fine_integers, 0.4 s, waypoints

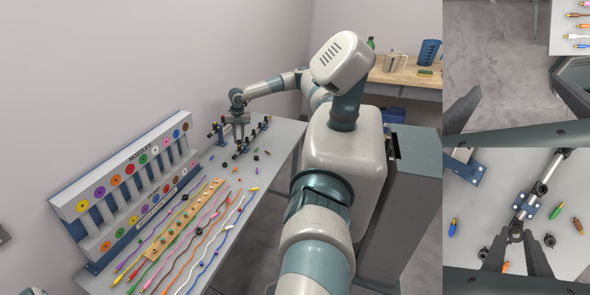R 522 -469 97, 0 0 -100, -96 -28 0, 28. L 397 602 261, 0 0 -100, 0 -100 0, 128. Base. Camera 76 613 876, 38 -73 -57, -91 -40 -9
52157,-46926,9653,25077,-18900,-54,2768,39684,60165,26102,31407,18,-20,12800,0,0,0

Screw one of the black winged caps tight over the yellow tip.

52168,-46935,7417,25082,-18901,-42,1784,39679,60141,26117,31392,20,-27,12800,-9,-5,4
